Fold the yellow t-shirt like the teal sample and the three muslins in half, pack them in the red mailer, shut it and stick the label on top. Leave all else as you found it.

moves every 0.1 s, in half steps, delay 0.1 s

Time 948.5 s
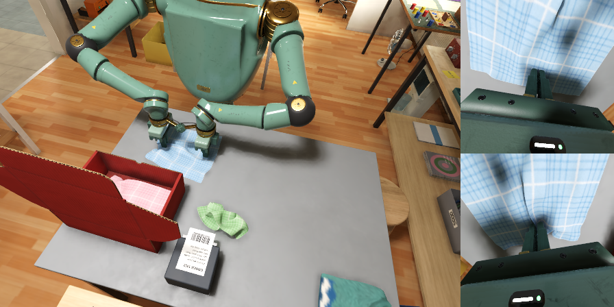C552 R450698411500600500477500403004e390620442 L492698401500600500523500597000e559625387

hold
hold
hold
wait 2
L501500498500500500507
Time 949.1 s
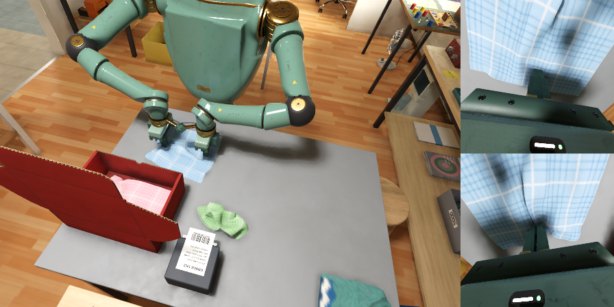C552 R450698411500600500477500403002e390620442 L492698401500600499523500597000e559625387

L501492496500500500510
L499486494
L498484496500500500515
L497490495
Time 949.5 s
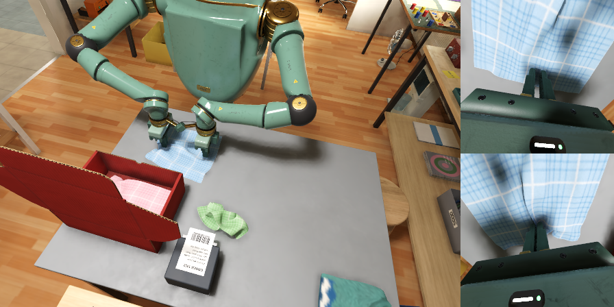C552 R450698411500600500477500403002e390620442 L492695401500600499523500597025e560623386

L498496493500500500515
L499498492
L499502492
L498512496
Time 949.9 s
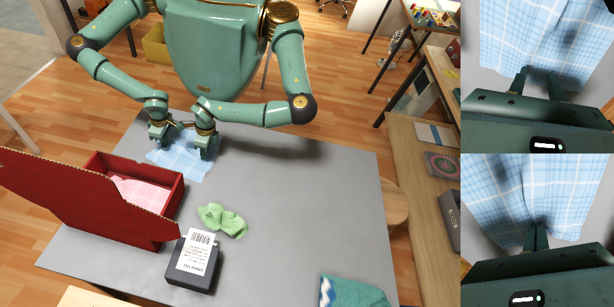C552 R450698411500600500477500403002e390619442 L491695399500600499523500597040e560622386

L498522499
L500522500
L500518500e503510505
L500514500
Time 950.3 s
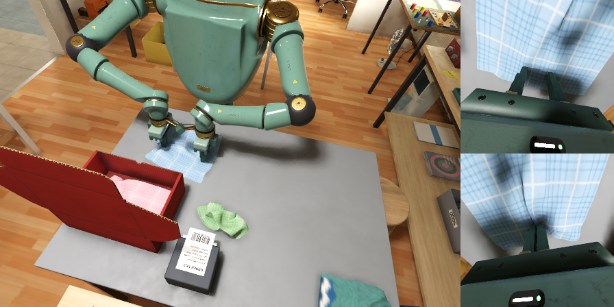C552 R450698411500600500477500403002e390619442 L491698399500600500523500597040e559625387

L500512500
hold
hold
hold
L500510500499500502496
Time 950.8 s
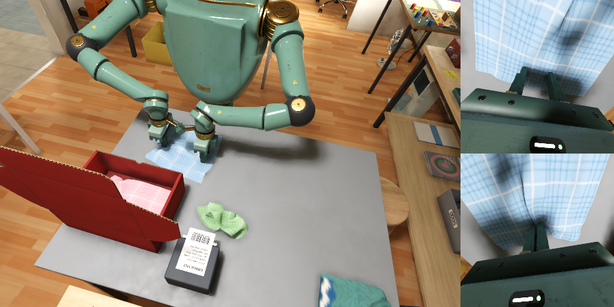C552 R450698411500600500477500403002e390619442 L491698399500600500523500597040e559625387

hold
L501510498499498502495
hold
L500510497498500499497
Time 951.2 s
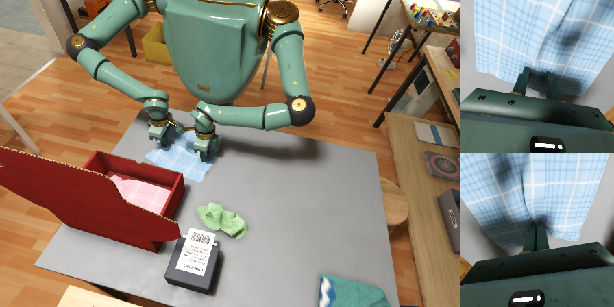C552 R450698411500600500477500403002e390619442 L491698399500600500523500597031e560625387

hold
L501510498499500502497
hold
hold
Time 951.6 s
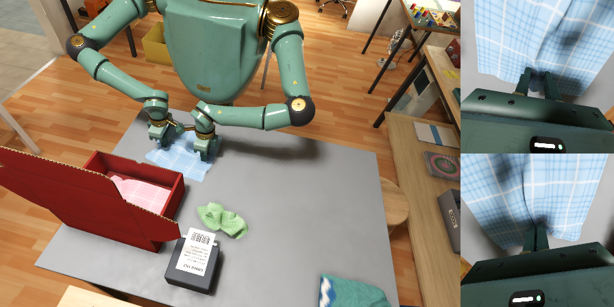C552 R450698411500600500477500403002e390619442 L491698399500600500523500597026e560625387

L501510498498500499497
hold
hold
L501510496499498502496
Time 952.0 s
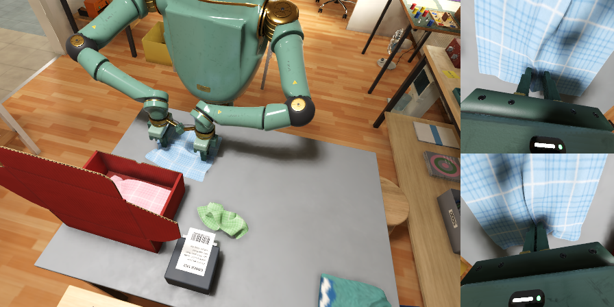C552 R450698411500600500477500403002e390619442 L491698399500600500523500597023e559625387

hold
L501510498498500499496
hold
L501510498499500502495
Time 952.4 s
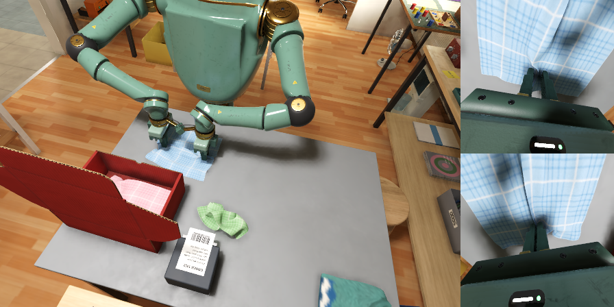C552 R450698411500600500477500403002e390619442 L491698399501600500523500597016e559625387

hold
L503510497500500500497
hold
hold
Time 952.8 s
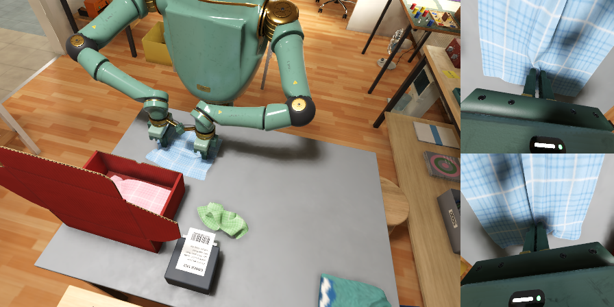C552 R450698411500600500477500403002e390619442 L491698399500600500523500597008e560625387

L501510498497500500497
hold
L501510498500498500505
L501510498500498500495
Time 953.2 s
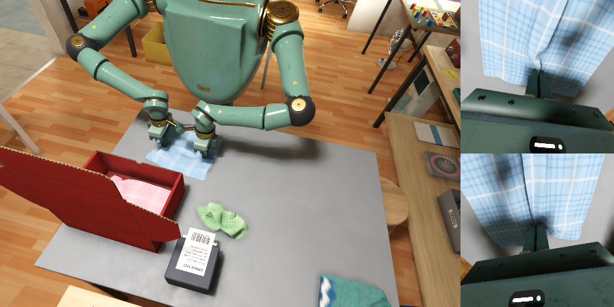C552 R450698411500600500477500403002e390619442 L491698399500600500523500597005e560625387

L501510498500500500500
hold
hold
hold
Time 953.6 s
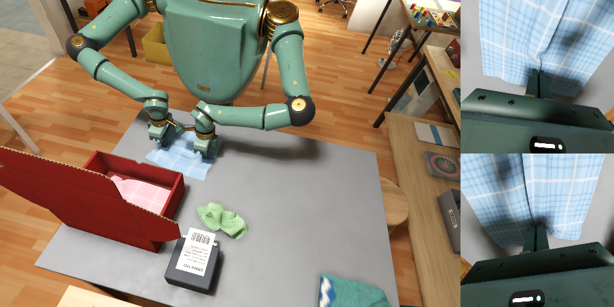C552 R450698411500600500477500403002e390619442 L491698399500600500523500597002e560625387

hold
R500498500 L500498500
R500486497 L500486500
R501476496 L497474500
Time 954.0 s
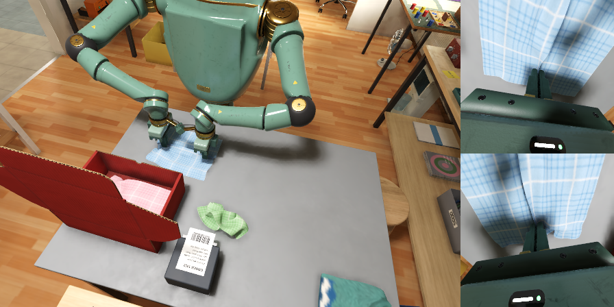C552 R450697411500600500477500403002e389618442 L491697399500600500523500597002e560624387

R500470497 L496470502
R492458494497500500500 L493458499497500500500
R486446491 L487444497497500500500
R482438490497500500500 L485438496496500499500
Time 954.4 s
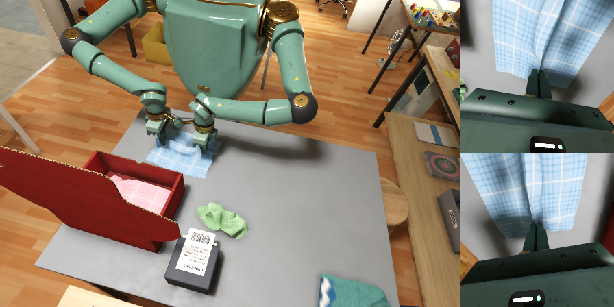C552 R449687410500600499477499403002e387612442 L489687398499600498523502597002e559618385

R483438489496500502500 L485438496496500499500
R482438488496500502500 L485438496496500502500
R482438488496500502500 L484438494496500502500
R479442485493498502500 L479442488492500501500
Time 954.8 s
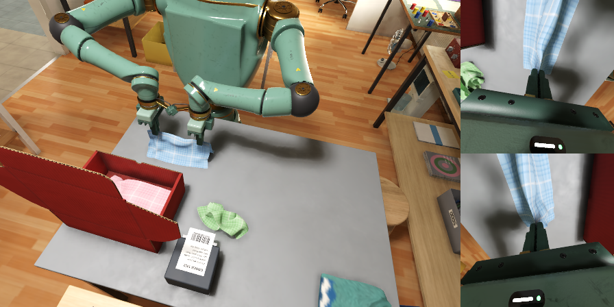C552 R445673407499600495477495403002e383602443 L486673397498600495523505597002e556609382

R472446480489500504500 L476446483489500501500
R471448479487500503500 L472450480487500503500
R471448479487500503500 L471450479487500503500
R471448479487500503500 L471448479487500503500
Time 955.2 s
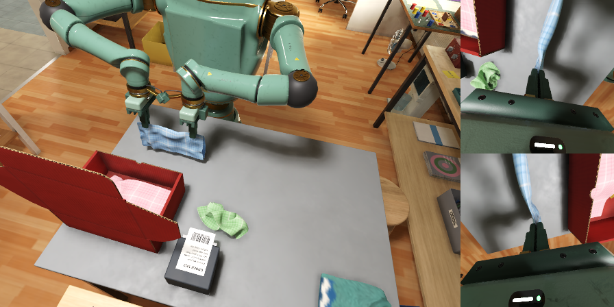C552 R439661402497599487478486404002e379595447 L480661393497599486523514596002e551600381

R471448479487500503500 L471446479487500503500
R471448479487500503500 L471448479487500503500
R474450478489500504500 L472450477487500503500
R474456471489500504500 L474456471487500503500
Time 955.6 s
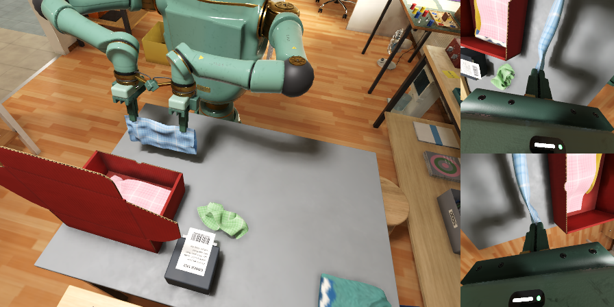C552 R433649398495597478478477405002e376589451 L474649388495597477522523595002e546591381

R475462464486500504500 L475462467488500505500
R475466464486500504500 L475464464488500505500e487482503
R475466464487500503500 L476464463487500503500e485482503
R475464464487502503500 L476466463487500503500e485484503
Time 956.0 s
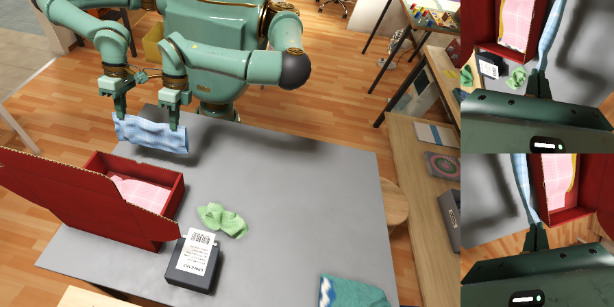C552 R427641390493595469479468408002e375586453 L468641380493595469521532592002e543587382

R476466463487502503500 L476466463487500503500
R479478459490500502500 L481478461487500503500
R482488456490500502500 L482490456490500502500
R484494453490500502500 L483494455492500504500
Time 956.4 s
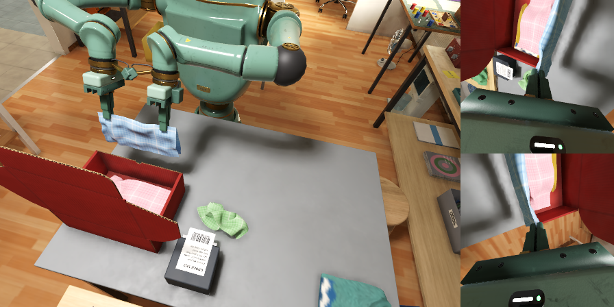C552 R422635381491592462479461410002e375586452 L463635371491592461521540589002e540586382

R484496453493500502500 L484494453492500504500
R483494455493500502500 L484494453490500502500
R485494459490500502500 L483494458492500501500
R490498474 L489498475
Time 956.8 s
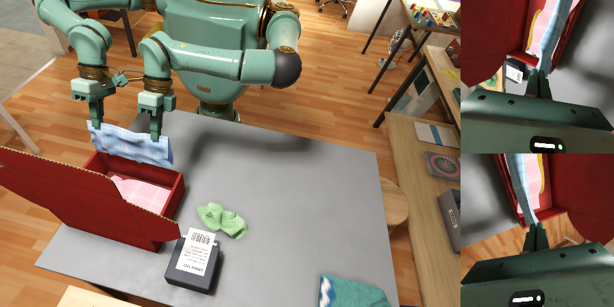C552 R419634371490590457480456413002e377587450 L460634361490589456520545587002e537588382

L498500493
hold
hold
hold
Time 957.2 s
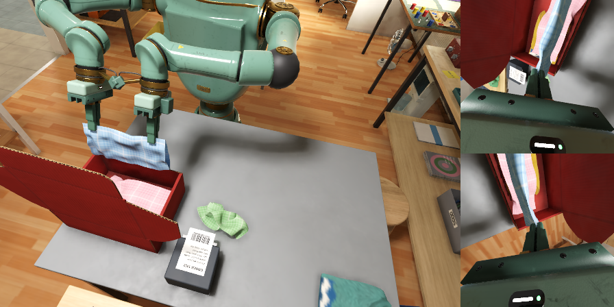C552 R418634369490589456480455413002e378588449 L459634360490589456520546587002e537588382

hold
hold
hold
hold
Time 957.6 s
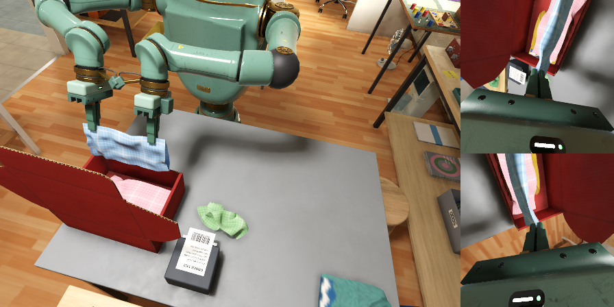C552 R418634369490589456480455413002e378588449 L459634360490589456520545587002e537588382

L500502500
hold
hold
hold
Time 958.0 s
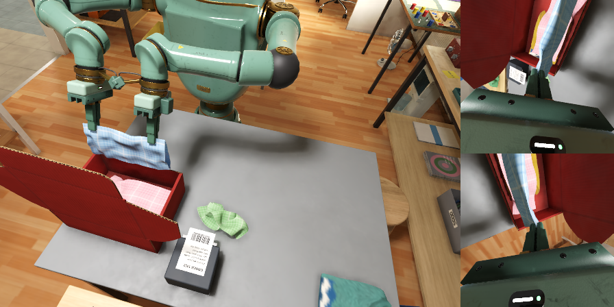C552 R418634369490589456480455413002e378588449 L459634359490589456520545587002e537588382

hold
hold
hold
hold
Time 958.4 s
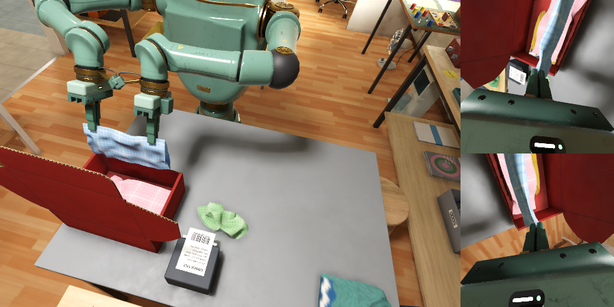C552 R418634369490589456480455413002e378588449 L459634360490589456520545587002e537588382

hold
hold
hold
hold
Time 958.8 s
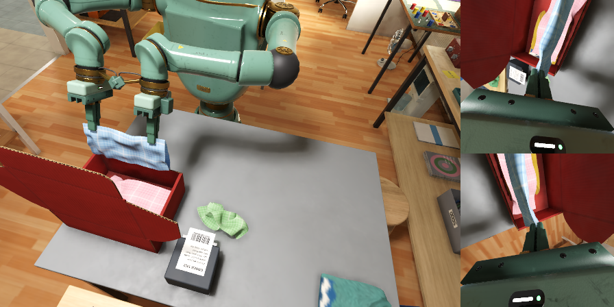C552 R418634369490589456480455413002e378588449 L459634360490589456520545587002e537588382

hold
hold
hold
hold
R493502474494500501500 L493504474493500502500
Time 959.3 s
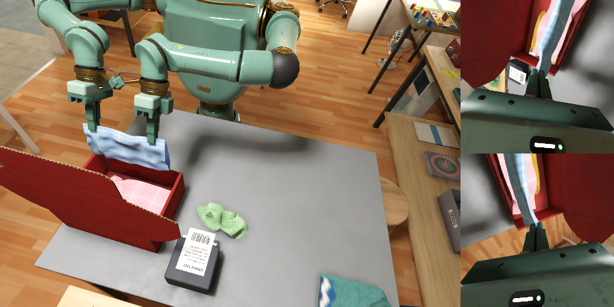C552 R418634369490589456480455413002e378588449 L459634360490589456520545587002e537588382

R486504445490500502500 L486506445489500504500
R483508432487500503500 L483506429487500503500
R482508431485500503500 L482506431487500503500
R482504434485500503500 L482504434486502504500
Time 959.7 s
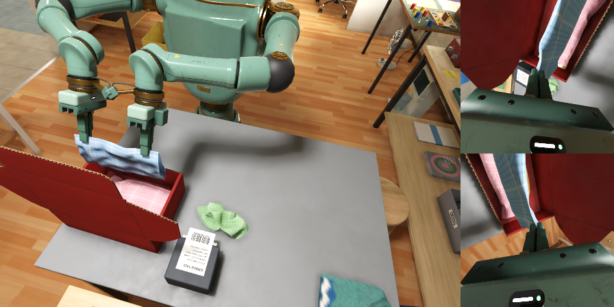C552 R415635356488585449480448417002e381592445 L456635346489585449519552583002e534592383

R485504433486500504500 L482504434486502504500
R483504432486500504500 L483506432485500503500
R484508435486500504500 L485506433486500504500
R487512450489500501500 L488510449489500504500
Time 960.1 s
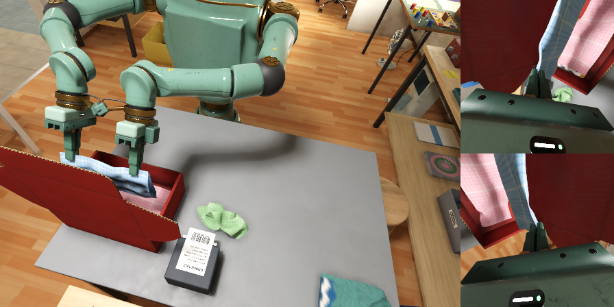C552 R411636342486580442482440422002e388595439 L452636332487580442518560578002e529596383

R492516465492500501500 L492516465
R494518472 L495520475494500501500
R495520475496500502500 L495520475494500501500
R495520475496500502500 L493520474
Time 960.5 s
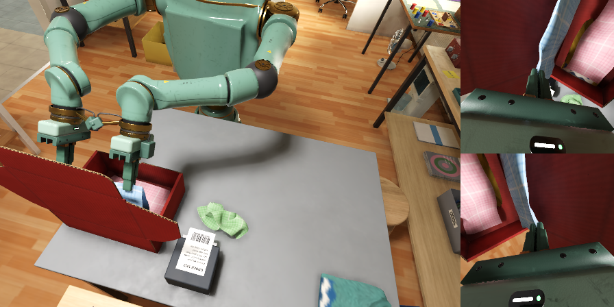C552 R410640335486578439483437424002e392599436 L451640325486577438518563575002e526599384

R493520476 L493520476496500502500
R497524485497500500500 L497524485
R498530493 L498530493
R500532497 L500532497
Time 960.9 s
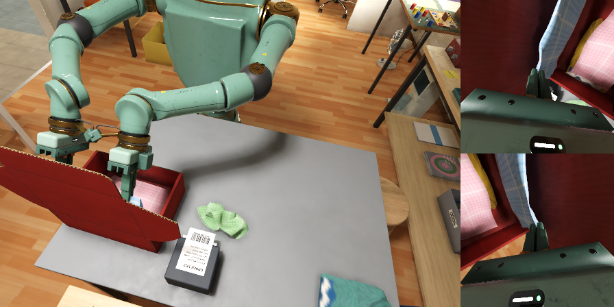C552 R409645331485577438483436425002e395602434 L450645321486576437517565574002e523602385

R500530497 L498532499
R501532498 L500530497
R500532497 L500530497
R498532499 L501532498
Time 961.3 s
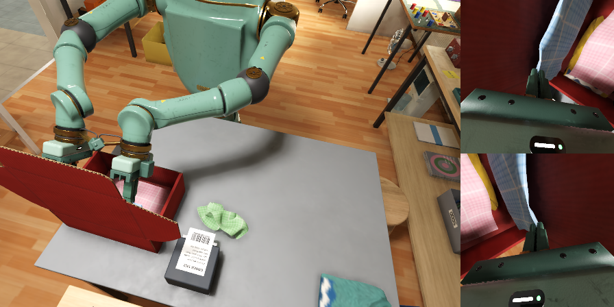C552 R408651330485577438483436425002e397605434 L449651320486576437517565574002e522605386

R500530500 L500532500
R502524504 L500526503
R502522507 L501522508
R502520510 L503518513
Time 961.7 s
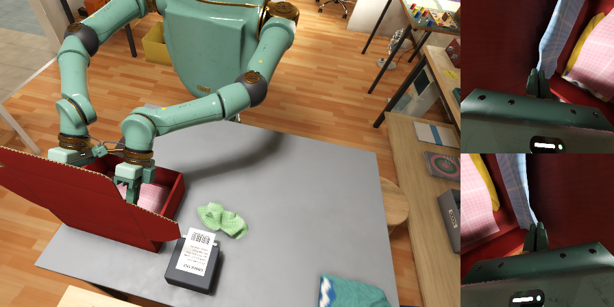C552 R408657330485577438483436425002e397608434 L449657321486576437517565574002e522608387

R503518513e489496507 L504518511
R503518515 L504520514
R504518517 L504520517
R505522519 L505520519
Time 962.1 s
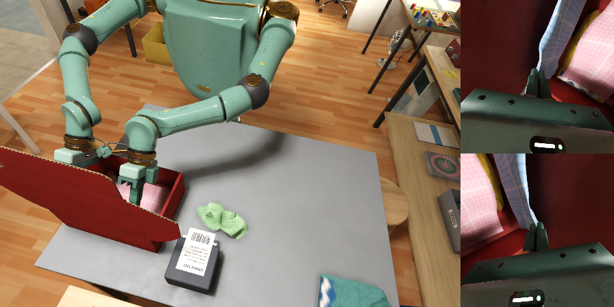C552 R409661333485577438483436425002e395609436 L450661324485576437517565574002e524610386

R505520519 L505520519
R505520519503500500500 L505520519503500500500
R505522522506500499500 L505520522507500498500e508496496
R505522525507500498500 L507522524508500499500e508496496
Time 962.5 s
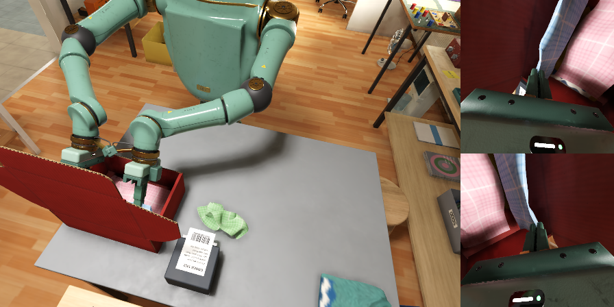C552 R410665338486578439483438424002e392611438 L451665328486578439518563576002e526612386

R505522525507500498500 L507522524507500498500
R507522524510500498500 L505522525510500498500
R508524525514500496500 L504526527514500496500
R507524524517500496500 L505526525517500496500
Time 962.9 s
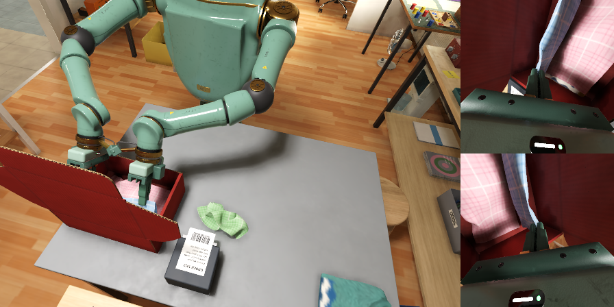C552 R412670343487583445481444420002e391612439 L453670333487582445519557580002e527613386

R505526525518500497500 L505524525517500496500
R507526526518500497500 L505524525518500497500
R508526525519500495500 L505526525521500497500
R507526524521500494500 L507526524519500495500
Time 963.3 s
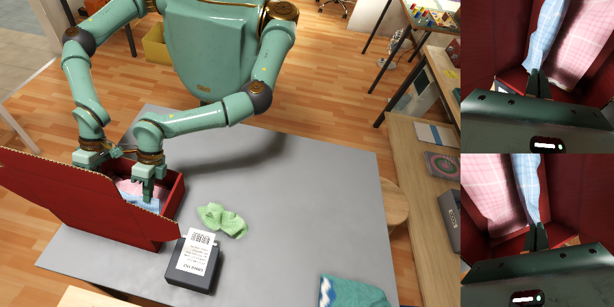C552 R413675348490590457480456413002e392613438 L454675338490590457520544587002e526615387

R505524525521500494500 L507526524519500495500
R505522522522500495500 L505524522522500495500
R506522521522500495500 L503520521522500495500
R506522521522500495500 L505520519522500495500
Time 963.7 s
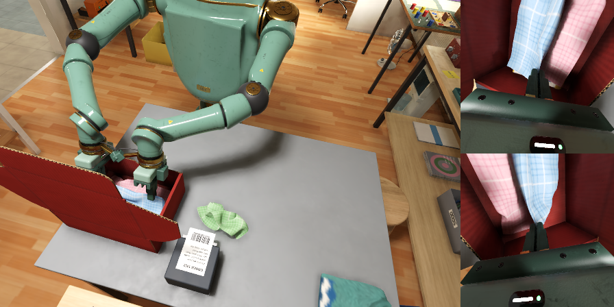C552 R414680353494596472478471407002e396614436 L455680343493596471522529593002e523616388

R505520519522500495500 L505522519522500495500
R503518518518500497500 L503518518518500497500
R504516514514500499500 L504514514513500497500
R503514513511500499500 L503514513511500496500
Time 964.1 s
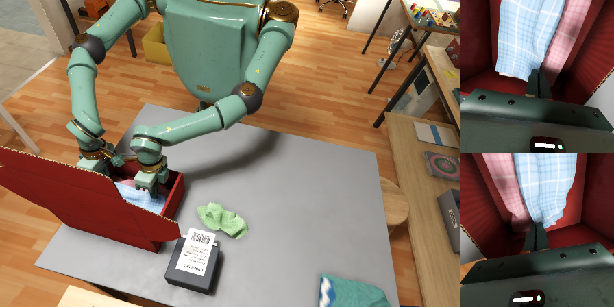C552 R415683357497599485477485404002e401615434 L456683347496599485522516596002e520618390

R504512511510500498500 L503514513511500496500
R501508508507500498500
L502504504
L502502501
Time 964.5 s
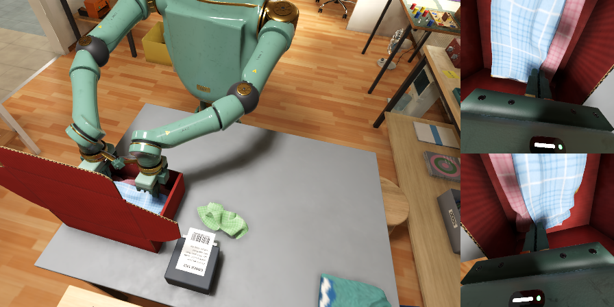C552 R415685358498600490477490403002e403616433 L456685348498599489523511597002e518619391

hold
hold
hold
R502502504500500500510 L502502504502500501510
R502502507503500500514 L502502507503500500514
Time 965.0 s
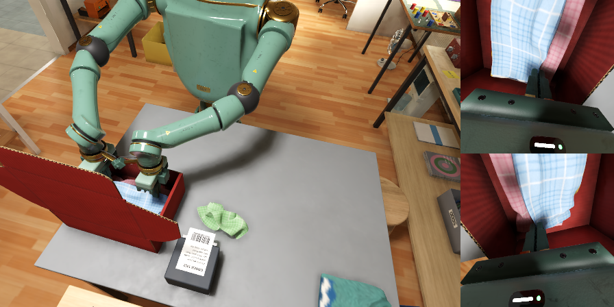C552 R415685358498600490477490403005e402616433 L456685348498599489523511597003e519619390

R501502508 L501502508
R502500507503500500508 L501502508503500500508
R502500510503500500500 L502502510504500498500
R502502510503500500500 L504500508
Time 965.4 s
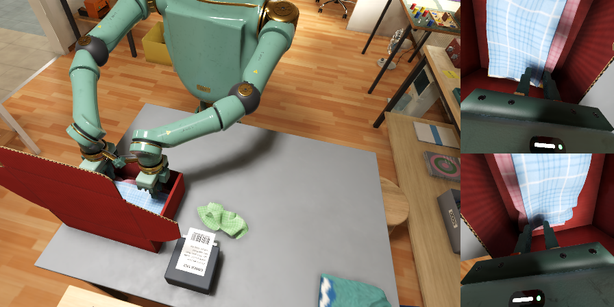C552 R415685360498600492477492403024e402616434 L456685350498600492523509597024e519619390

R501502511503500500500 L502500510503500500500
R503498513 L503500513503500500500
R504496514501500498500 L503498515503500500500
R504494514 L504494514
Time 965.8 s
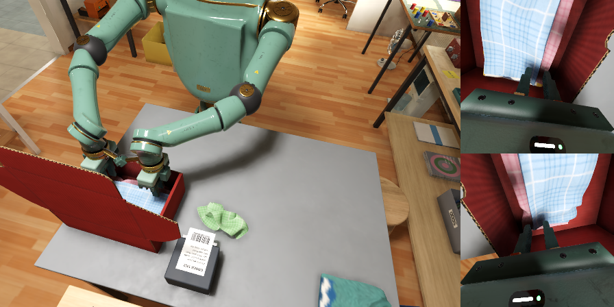C552 R416684362498600494477494403024e399616435 L457685353499600494523506597024e521619390

R502478510e481476505 L502478510
R501460506497500500500 L502460507497500500500
R501452506 L501452506496500502500e518464484
R501452506496500502500 L501450506494500501500
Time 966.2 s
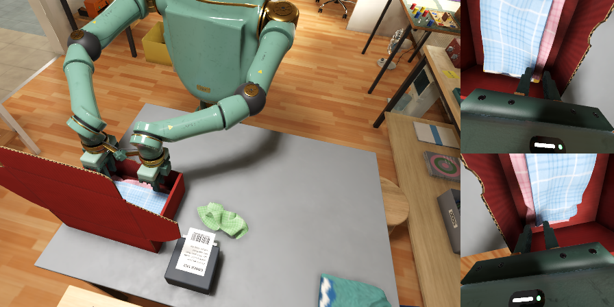C552 R416678364499600493477493403024e394611436 L457678354498600493523508597024e524615387

R503452505493500502500 L502452507494500501500
R504452508492500501500 L504452508492500501500
R501450508490500502500 L504452508490500502500
R501452508490500502500 L501452508490500502500
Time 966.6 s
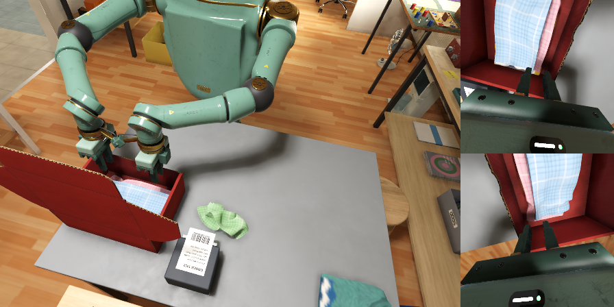C552 R417667366497599487477487403024e389605439 L458667356497599487523513596024e529609385

R502452507490500502500 L501452508490500502500
R502456507490500502500 L502456507490500502500
R502472507 L503474505
R500492503
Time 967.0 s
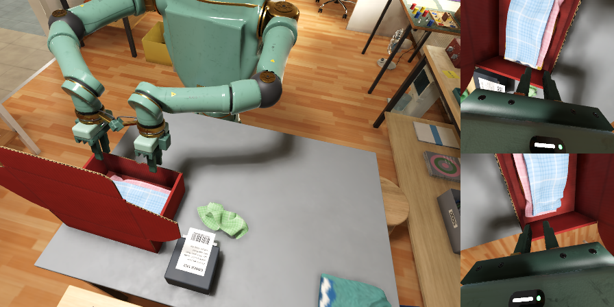C552 R417657367495598480478479405024e385601442 L458657357495598480522521595024e531604383

L500502500500500500500
hold
hold
hold
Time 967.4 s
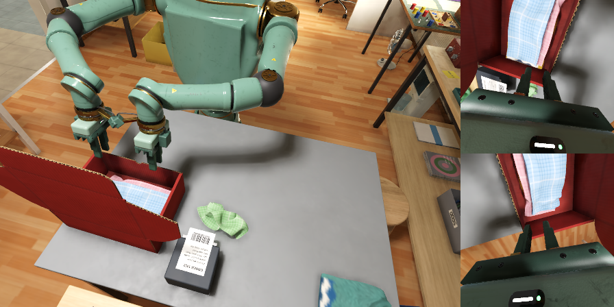C552 R417657367495598480478480405024e385601442 L458657357495598480522521595024e532604383

hold
R508502528501500498504 L531502494500498500504
R518502556504500498508 L563502487499494502508
R521500569506500499500 L576500483500492503500
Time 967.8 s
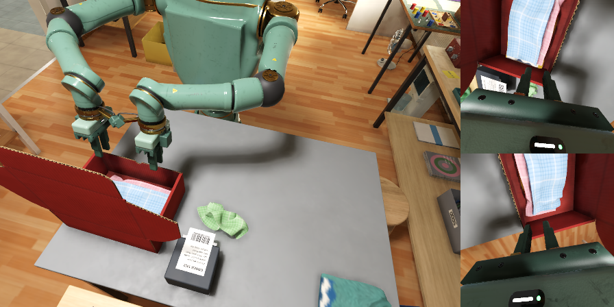C552 R418657371496598481478481404032e382600444 L462657356496598479521521595032e538604382

R521500569506500499504 L576500483502492501504
R518502566507500498500 L576502483502492501500
R518506566508500499500 L574506483502492501500
R522518565510500498500 L564522482502486501500
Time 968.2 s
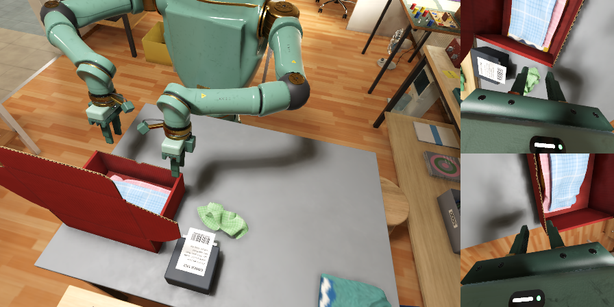C552 R422657385497599485477485404036e377599449 L479657352495598479515521597036e554604382

R526530560513500497500 L552538481500480503500
R524538559514500496500 L546548481502478504500
R526536557513500497503 L546548481502478504503
R527536558513500497500 L546546481501478506500
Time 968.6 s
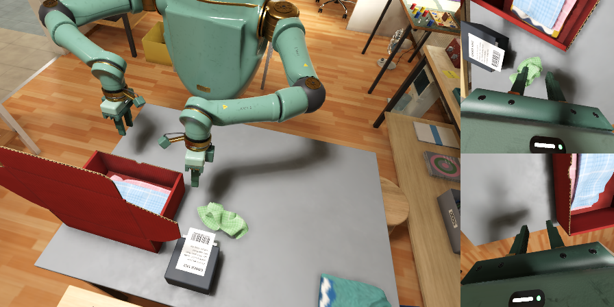C552 R428663398499600493477493403038e376601451 L490665348495598480500520598037e562609383

R524534556513500497500 L544544484501478506500
R513522534 L529528490
L510510498500496500500
L500502500
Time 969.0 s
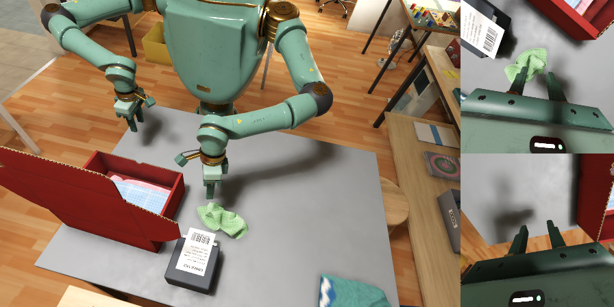C552 R432668407500600499477499403039e375603452 L498672345495598480488519597039e567612385

hold
R502502501
hold
hold
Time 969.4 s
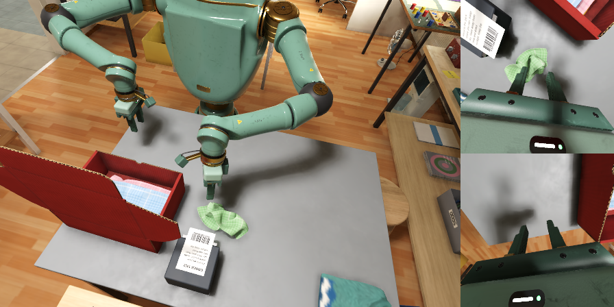C552 R432668407500600500477500403039e375603452 L498672345496598480488520597039e566612385

hold
B500503501
B500512505
B500524510
R507500498502500501500 B501536515
